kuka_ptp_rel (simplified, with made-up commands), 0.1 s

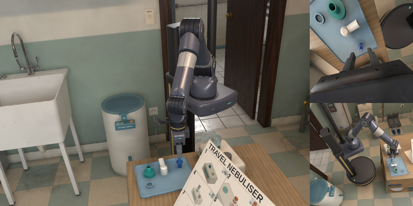R joints 51 51 77 0 53 -111, 383 -396 88, 0 0 -100, -87 50 0, 40. Torso joints 530. Base. Camera 1190 -926 834, -78 42 -47, 51 86 -7

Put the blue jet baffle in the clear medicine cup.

PTP_REL {A1 -0.06, A2 0.48, A3 0.07, A4 0.00, A5 -0.55, A6 0.06}
GRIP(30.5)
